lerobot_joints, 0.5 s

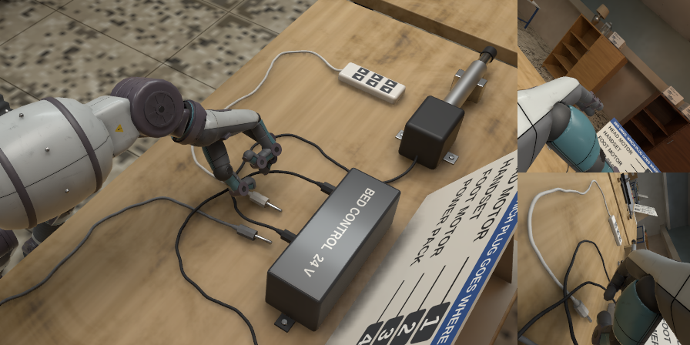R joints 129 32 -91 112 62 -44 -12, 749 119 57, 61 5 -79, -5 100 2, 9, tips 24 37 133, 26 80 135, 9 54 93. L joints 78 70 9 143 57 -84 127, 587 317 420, 76 -61 -22, -63 -77 -2, 119, tips 21 13 152, 30 -130 154, 6 -130 154. Torso joints 275. Camera 1165 -461 871, -39 54 -74, 79 62 3
{"right_j1.pos": 128.6, "right_j2.pos": 32.1, "right_j3.pos": -91.4, "right_j4.pos": 112.1, "right_j5.pos": 61.9, "right_j6.pos": -44.0, "right_j7.pos": -12.3, "right_grip.pos": 8, "right_thumb_x.pos": 24.4, "right_thumb_y.pos": 37.1, "right_thumb_z.pos": 133.5, "right_index_x.pos": 26.1, "right_index_y.pos": 79.5, "right_index_z.pos": 135.3, "right_middle_x.pos": 8.5, "right_middle_y.pos": 54.2, "right_middle_z.pos": 92.5, "left_j1.pos": 77.8, "left_j2.pos": 70.4, "left_j3.pos": 9.1, "left_j4.pos": 143.3, "left_j5.pos": 56.6, "left_j6.pos": -83.5, "left_j7.pos": 127.5, "left_grip.pos": 100, "left_thumb_x.pos": 21.3, "left_thumb_y.pos": 13.5, "left_thumb_z.pos": 151.9, "left_index_x.pos": 29.9, "left_index_y.pos": -129.6, "left_index_z.pos": 153.6, "left_middle_x.pos": 5.8, "left_middle_y.pos": -130.1, "left_middle_z.pos": 154.5, "t1.pos": 275.2}

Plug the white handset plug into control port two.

{"right_j1.pos": 124.8, "right_j2.pos": 31.3, "right_j3.pos": -93.1, "right_j4.pos": 111.4, "right_j5.pos": 56.5, "right_j6.pos": -43.1, "right_j7.pos": -11.2, "right_grip.pos": 8, "right_thumb_x.pos": 24.4, "right_thumb_y.pos": 37.4, "right_thumb_z.pos": 133.5, "right_index_x.pos": 26.0, "right_index_y.pos": 79.6, "right_index_z.pos": 135.3, "right_middle_x.pos": 8.5, "right_middle_y.pos": 54.3, "right_middle_z.pos": 92.7, "left_j1.pos": 77.6, "left_j2.pos": 70.3, "left_j3.pos": 9.3, "left_j4.pos": 143.3, "left_j5.pos": 56.6, "left_j6.pos": -83.6, "left_j7.pos": 127.4, "left_grip.pos": 100, "left_thumb_x.pos": 21.3, "left_thumb_y.pos": 13.5, "left_thumb_z.pos": 151.9, "left_index_x.pos": 29.9, "left_index_y.pos": -129.6, "left_index_z.pos": 153.6, "left_middle_x.pos": 5.8, "left_middle_y.pos": -130.1, "left_middle_z.pos": 154.5, "t1.pos": 275.3}
